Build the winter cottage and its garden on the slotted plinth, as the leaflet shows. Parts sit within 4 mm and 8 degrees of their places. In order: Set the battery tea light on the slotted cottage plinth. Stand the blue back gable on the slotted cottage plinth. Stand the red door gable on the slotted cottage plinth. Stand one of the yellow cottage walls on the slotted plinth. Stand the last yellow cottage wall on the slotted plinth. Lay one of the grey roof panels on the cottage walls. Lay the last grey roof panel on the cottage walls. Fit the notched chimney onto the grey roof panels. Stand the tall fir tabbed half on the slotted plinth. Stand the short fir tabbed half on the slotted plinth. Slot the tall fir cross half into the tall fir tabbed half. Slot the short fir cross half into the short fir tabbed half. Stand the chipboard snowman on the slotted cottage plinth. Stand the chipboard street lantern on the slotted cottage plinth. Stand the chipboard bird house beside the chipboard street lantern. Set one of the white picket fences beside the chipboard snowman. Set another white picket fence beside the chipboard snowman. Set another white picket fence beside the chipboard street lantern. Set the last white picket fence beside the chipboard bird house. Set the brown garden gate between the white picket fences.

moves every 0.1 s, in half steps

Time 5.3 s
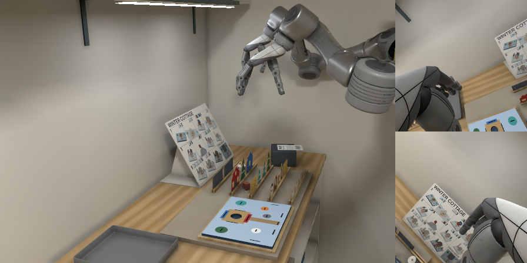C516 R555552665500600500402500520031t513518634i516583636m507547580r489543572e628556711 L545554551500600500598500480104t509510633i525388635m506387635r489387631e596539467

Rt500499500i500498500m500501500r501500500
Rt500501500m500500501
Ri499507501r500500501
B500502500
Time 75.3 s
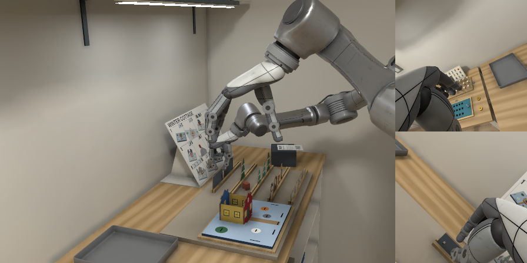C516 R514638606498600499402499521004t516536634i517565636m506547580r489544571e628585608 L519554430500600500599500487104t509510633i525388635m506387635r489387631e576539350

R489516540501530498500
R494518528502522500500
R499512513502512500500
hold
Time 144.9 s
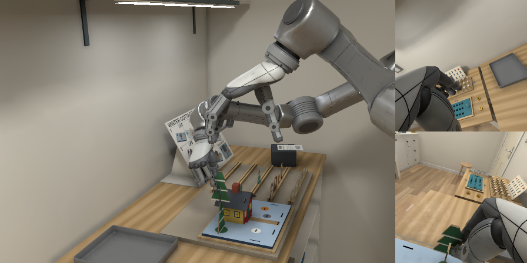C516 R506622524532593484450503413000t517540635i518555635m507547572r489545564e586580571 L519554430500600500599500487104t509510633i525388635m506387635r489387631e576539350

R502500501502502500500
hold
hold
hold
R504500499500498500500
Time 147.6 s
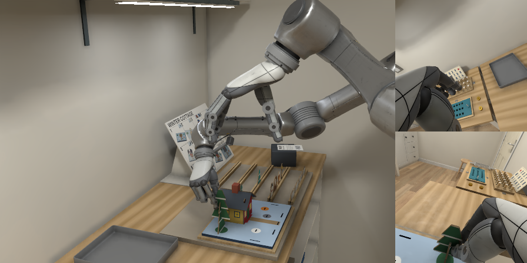C516 R506637524532593485450503413000t517540635i518555635m507547572r489545564e587583567 L519554430500600500599500487104t509510633i525388635m506387635r489387631e576539350

R504510501
R504522501
R504526501
R504526501
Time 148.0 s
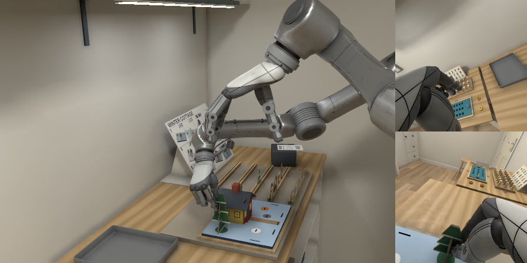C516 R507641524532593485450503414000t517540635i518555635m507547572r489545564e587584565 L519554430500600500599500487104t509510633i525388635m506387635r489387631e576539350

R504526499
R504526499
R502518501
R502510501
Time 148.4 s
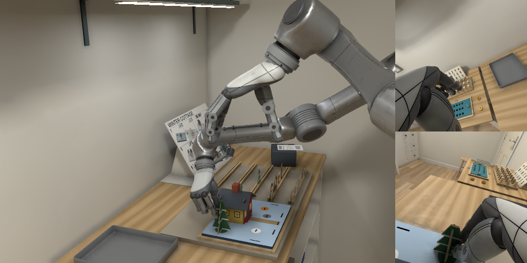C516 R507647524533593485450503413000t517540635i518555635m507547572r489545564e586585563 L519554430500600500599500487104t509510633i525388635m506387635r489387631e576539350

hold
Rt502506498i500499499
Rt501502499i500499500
Rt500499500i500501500
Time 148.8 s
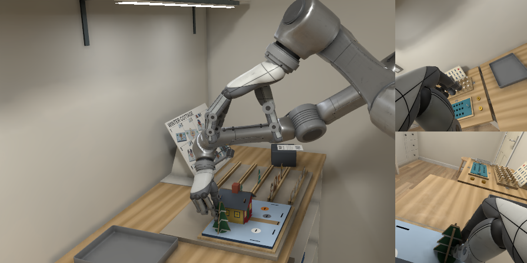C516 R507647524532593485450503413000t517539635i518555635m507547572r489545564e586585563 L519554430500600500599500487104t509510633i525388635m506387635r489387631e576539350

hold
Ri500501500
Rt500500499i500503501
Rt500498500i499506502
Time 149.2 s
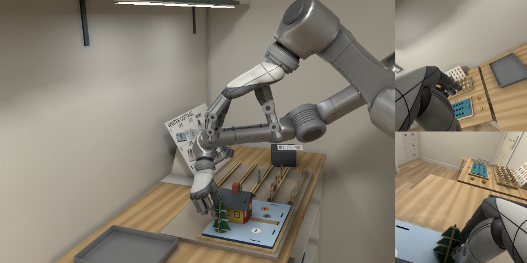C516 R507647524532593485450503414000t516537635i518554635m507547572r489545564e586585563 L519554430500600500599500487104t509510633i525388635m506387635r489387631e576539350

Rt499494499i498511501m500500503r500499502
Rt499493500i498514501m500500505r500499505
Rt499496500i498511500m500500506r500499506
Rt500501500i500503498m500500505
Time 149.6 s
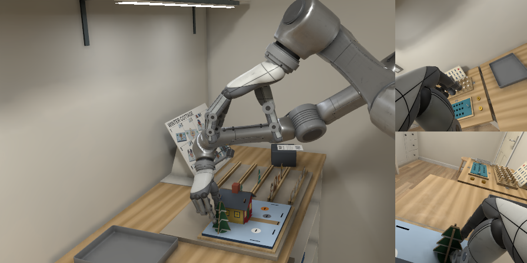C516 R507647524532593485450503414010t515531634i516567637m507547577r489543568e586585563 L519554430500600500599500487104t509510633i525388635m506387635r489387631e576539350

Rr500500503
Rt500503500
Rt501503500m500500501
hold
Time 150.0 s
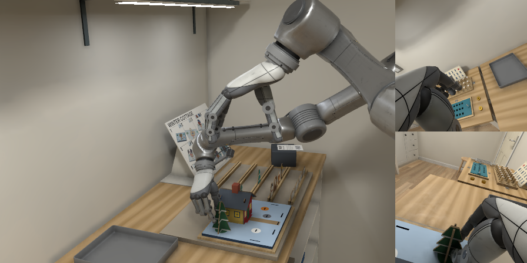C516 R507647524532593485450503414005t516535634i517566635m507547580r489543571e586585563 L519554430500600500599500487104t509510633i525388635m506387635r489387631e576539350

Rt500501500
hold
hold
hold
R504496501
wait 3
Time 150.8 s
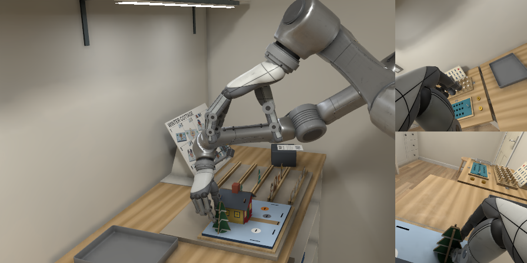C516 R507647524532593485450503413005t516535634i517566635m507547580r489543571e586585563 L519554430500600500599500487104t509510633i525388635m506387635r489387631e576539350

R499480504
R492462508
R488450509
R488448511500502500500
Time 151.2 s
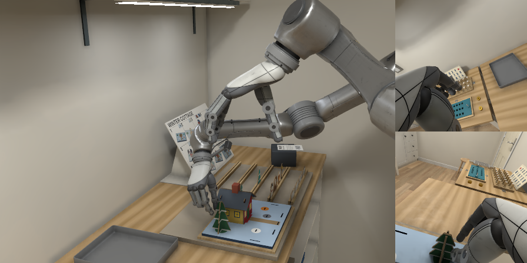C516 R504639525532593485450503414005t516535634i517566635m507547580r489543571e585582564 L519554430500600500599500487104t509510633i525388635m506387635r489387631e576539350

R499444529500512500500
R516444552500524500500
R534454576498534500500
R547470590498538500500
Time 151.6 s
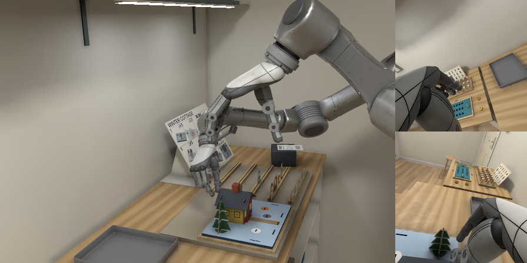C516 R508629537528594479434503425005t516535634i517566635m507547580r489543571e593585576 L519554430500600500599500487104t509510633i525388635m506387635r489387631e576539350

R556484598498538500500
R556492598500538500500
R557496596500538500500
R557498594500538500500
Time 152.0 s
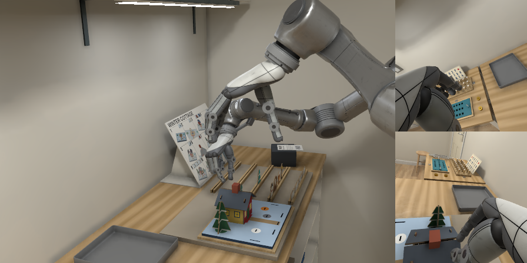C516 R519628557521594472416503446005t516535634i517566635m507547580r489543571e612591592 L519554430500600500599500487104t509510633i525388635m506387635r489387631e576539350

R559500593500538500500
R559502593499538502500
R559504593499538502500
R559506593500538500500
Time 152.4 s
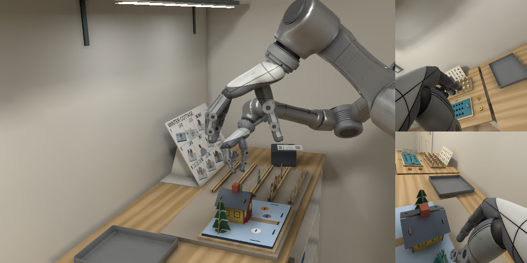C516 R530628577511594467404501472005t516535634i517566635m507547580r489543571e633595601 L519554430500600500599500487104t509510633i525388635m506387635r489387631e576539350

R558506591500538500500
R558508589500538500500
R558510589500538500500
R558510591502538500500
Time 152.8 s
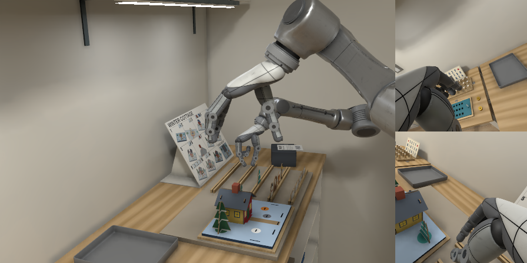C516 R542630597501594465400501500005t516535634i517566635m507547580r489543571e651596605 L519554430500600500599500487104t509510633i525388635m506387635r489387631e576539350

R558514589502536501500
R557520587500536502500e561514490
R556528583500538500500
R553536576500538500500
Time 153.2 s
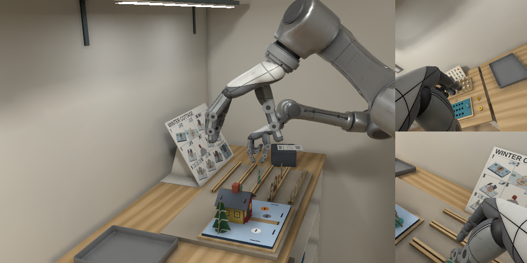C516 R553635616491594467404500528005t516535634i517566635m507547580r489543571e666598604 L519554430500600500599500487104t509510633i525388635m506387635r489387631e576539350

R537546553502530500500
R520550524502522501500
R507534504
R501514498502504500500
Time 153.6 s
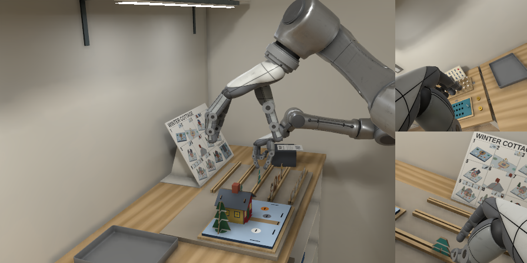C516 R557643621486594469408499540005t516535634i517566635m507547580r489543571e671603599 L519554430500600500599500487104t509510633i525388635m506387635r489387631e576539350

hold
hold
hold
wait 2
R499498496
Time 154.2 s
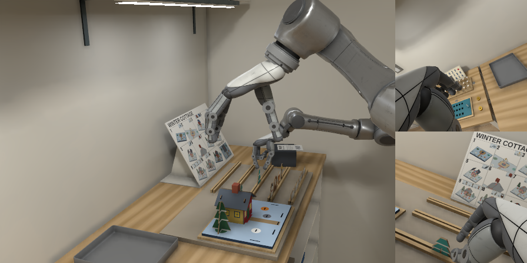C516 R557644621486594469409500540005t516535634i517566635m507547580r489543571e671603599 L519554430500600500599500487104t509510633i525388635m506387635r489387631e576539350

hold
hold
hold
R501510496498500500500
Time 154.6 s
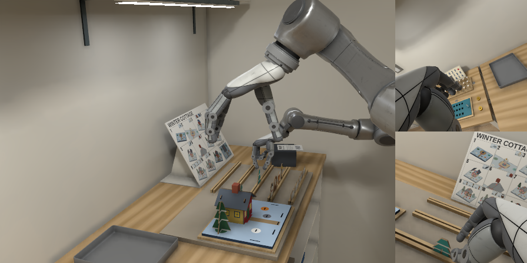C516 R556644621486594469409500540005t516535634i517566635m507547580r489543571e670603599 L519554430500600500599500487104t509510633i525388635m506387635r489387631e576539350

R498522492
R497530488
R497532486t500501500i500499500
R497530488500500500500t501505500i500495500
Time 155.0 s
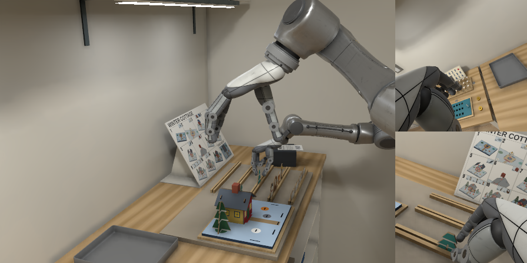C516 R555650618486594468408500540004t516536634i517565635m507547580r489543571e669605596 L519554430500600500599500487104t509510633i525388635m506387635r489387631e576539350

R497526488
Rt501504500i501495500
R501502498t501504500i501495500
Rt501504500i501495500
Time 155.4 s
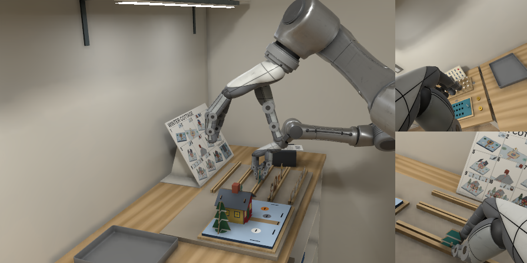C516 R555653617486594468408500540000t517541634i518560636m507547580r489543571e669607595 L519554430500600500599500487104t509510633i525388635m506387635r489387631e576539350

Rt500504500i500495500
Rt500502499i500497499
Rt500505498i501493497m500500497r500500498
R501496498t500505498r500500497
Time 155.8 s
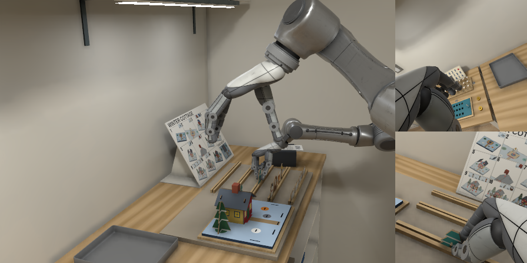C516 R555653617486594468408500540000t517542634i518558636m507547579r489543571e669607595 L519554430500600500599500487104t509510633i525388635m506387635r489387631e576539350

R500478498500498500500t500507498i501493498m500500496r500500497
R499460496500494500500t500507498m500500497r500500497
R492454485500482500500t500507498m500500497r500500497
R485458473499468502500t500506498m500500497r500500497
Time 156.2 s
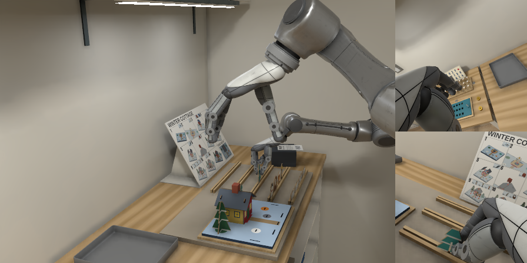C516 R554646615489594467405500532000t517542634i518558636m507547574r489544566e668604598 L519554430500600500599500487104t509510633i525388635m506387635r489387631e576539350

R479460464499462502500
R476466460500462500500t500506498m500500498r500501498
R474468459500462500500
R476470458498462500500
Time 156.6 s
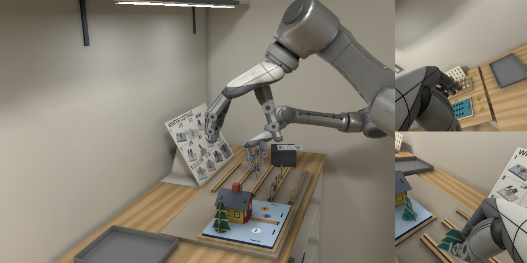C516 R549639607498594465400499504000t517542634i518557636m507547572r489544564e662597605 L519554430500600500599500487104t509510633i525388635m506387635r489387631e576539350

R476470456499462502500
R475470454499460502500
R476470456499462502500
R476470456498462500500
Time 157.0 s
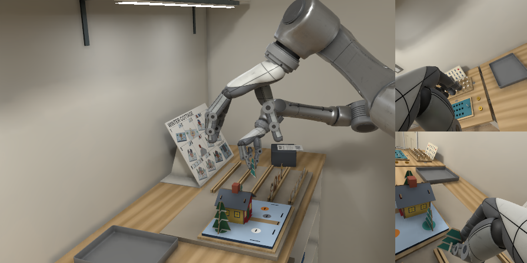C516 R543634598506594465403498476000t517542634i518557636m507547572r489545564e652592608 L519554430500600500599500487104t509510633i525388635m506387635r489387631e576539350

R476472456500462500500
R473472455500462502500
R475472454499462502500
R475474454498462500500
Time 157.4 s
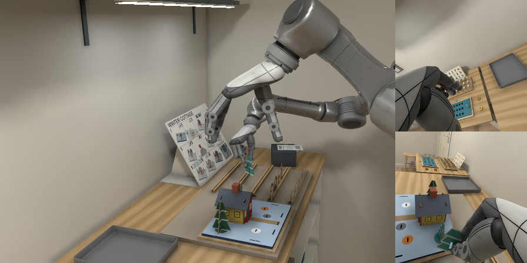C516 R539629590514594468412497453000t517542634i518557636m507547572r489545564e639589608 L519554430500600500599500487104t509510633i525388635m506387635r489387631e576539350

R475476454500462500500
R475478452500462502500
R474482451499462502500
R472486451498462500500
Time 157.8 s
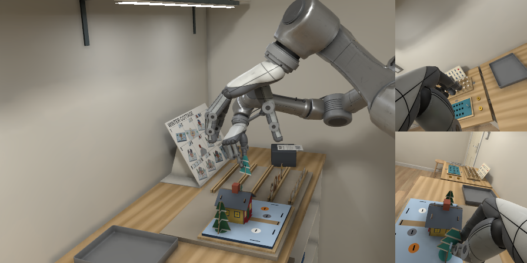C516 R532625579523594473431496428000t517542634i518557636m507547572r489545564e625585605 L519554430500600500599500487104t509510633i525388635m506387635r489387631e576539350

R472494451500464500500
R475506452500464502500
R484522467500466502500
R494532481500472502500
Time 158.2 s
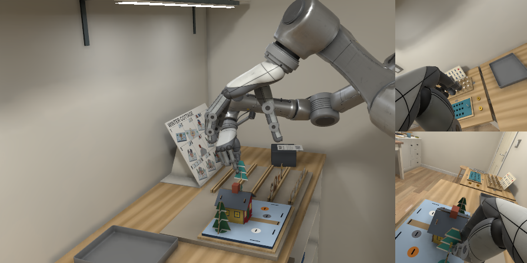C516 R528628571528594480452495412000t517542634i518557636m507547572r489545564e611582598 L519554430500600500599500487104t509510633i525388635m506387635r489387631e576539350

R500524492500484500500t500506499r500501500
Rt500506499
R502498500t500506498
Rt500506498
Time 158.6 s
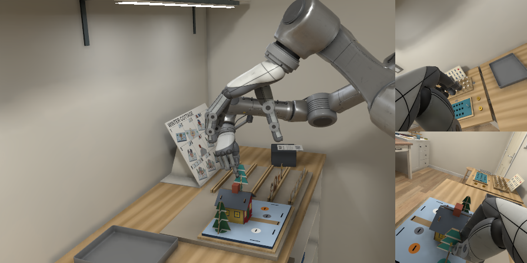C516 R528630570529594481456495410000t517542635i518557636m507547572r489545564e608582596 L519554430500600500599500487104t509510633i525388635m506387635r489387631e576539350

Rt500506498
R502502500501500498500t500506498
R500504500t500506498
R500506500501500498500t500506498
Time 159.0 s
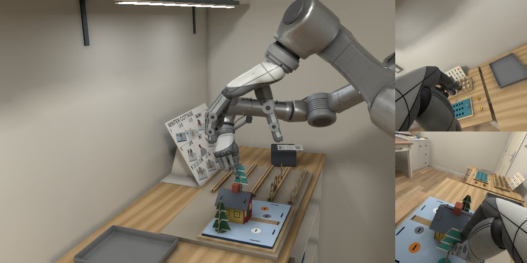C516 R527631570531593482456497410000t517542634i518557636m507547572r489545564e607582596 L519554430500600500599500487104t509510633i525388635m506387635r489387631e576539350

R500504500t500506498
R502504500t500506498
R502504500t500506498
R504506499t499506498
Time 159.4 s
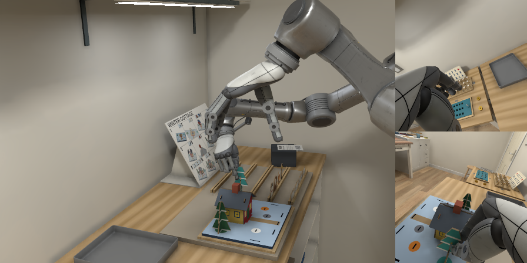C516 R527632570531593482456497410000t517542634i518557636m507547572r489545564e606582595 L519554430500600500599500487104t509510633i525388635m506387635r489387631e576539350

R502506500t499506498
R502504500t499506498
Rt499506498
Rt499506498
Rt499506498
Rt499506498
Rt499506498
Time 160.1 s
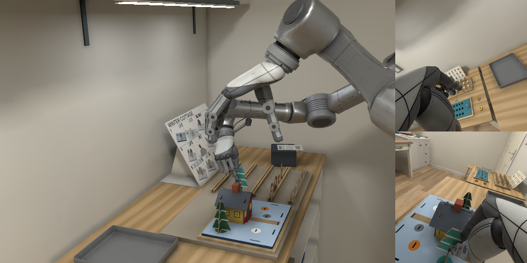C516 R527633570531593482456497410000t517542634i518557636m507547572r489545564e606582595 L519554430500600500599500487104t509510633i525388635m506387635r489387631e576539350

R504498499t499506498
R504498501t499506498
Rt499506498
Rt499506498
Rt499506498
Rt499506498
R501504498t499507498
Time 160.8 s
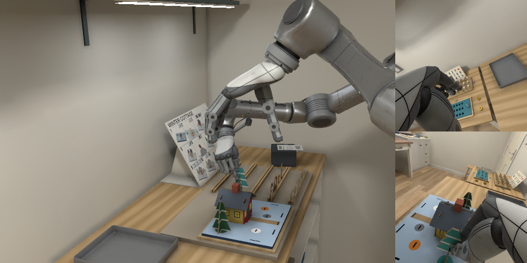C516 R527634571531593482456497410000t517542634i518557636m507547572r489545564e606582595 L519554430500600500599500487104t509510633i525388635m506387635r489387631e576539350

R501516498496500501500t499507498
R504526499t499506498
R504530499t499506498
R502524500t499506498
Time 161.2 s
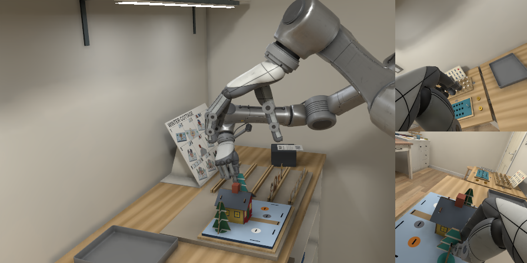C516 R527639570531593480456495410000t517542634i518557636m507547572r489545564e606584593 L519554430500600500599500487104t509510633i525388635m506387635r489387631e576539350

R502516500t499506498
R502510500t499506498
R504508499t499506498
R503506497t499506498
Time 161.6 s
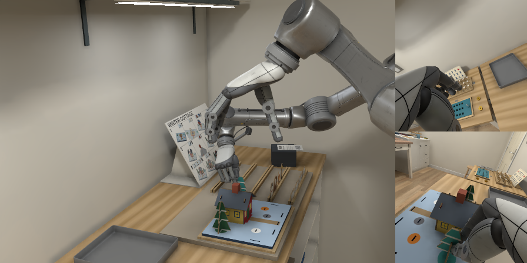C516 R527642570531593480456495410000t517542634i518557636m507547572r489545564e605584592 L519554430500600500599500487104t509510633i525388635m506387635r489387631e576539350

Rt499506498
Rt499506498
Rt499506498
Rt499506498
R502504501t499506498
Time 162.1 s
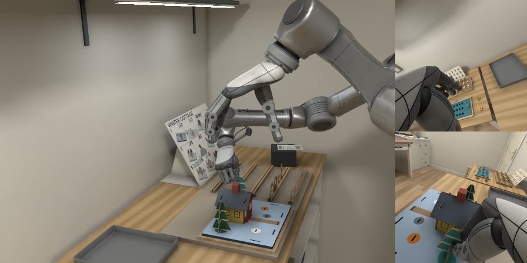C516 R527643570531593480456495410000t517542634i518557636m507547572r489545564e605585592 L519554430500600500599500487104t509510633i525388635m506387635r489387631e576539350

R502516501500502502500t499507499
R502524500t499507499
R504526499500502500500t499507498
R502522500t499506498
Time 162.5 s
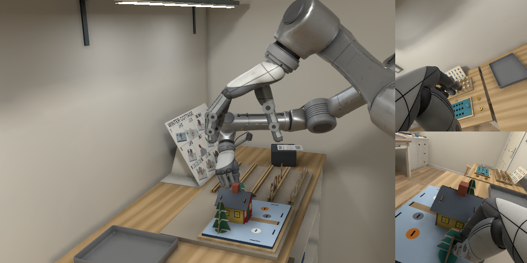C516 R527647570530593480455495411000t517542635i518557636m507547572r489545564e605586590 L519554430500600500599500487104t509510633i525388635m506387635r489387631e576539350

R502514500500500500500t499506498
R502506500t499506498
Rt499506498
Rt500503499i501497499
Rt500500501i500499500
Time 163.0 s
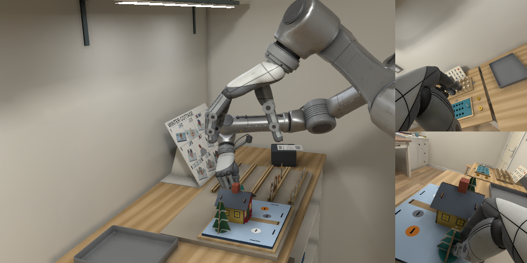C516 R527649570530593480455495411000t517542635i518558636m507547572r489545564e604586589 L519554430500600500599500487104t509510633i525388635m506387635r489387631e576539350

R502498500t500499500i500501500
hold
Rt500499499i500501499
Rt500499500i500501500
